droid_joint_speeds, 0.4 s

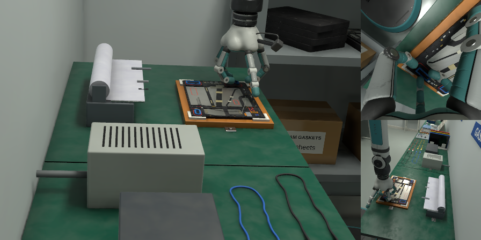R joints -9 59 121 2 0 8, 421 60 27, 0 0 -100, 100 0 0, 34, tips 0 -23 130, 112 -36 130, 16 18 130, -18 21 132, -110 -36 130. Torso joints 866. Base. Camera 503 1506 488, 4 -93 -37, -100 -6 6

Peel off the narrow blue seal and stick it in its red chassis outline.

[-0.02, -0.27, -0.15, -0.06, 0.42, -0.02, 0.78, 0.000, 0.000, 0.000, 0.000, 0.000, 0.000, 0.000, 0.000, 0.000, 0.003, -0.003, -0.003, 0.000, 0.000, 0.000, 0.000, 0.000, 0.000, 0.000]
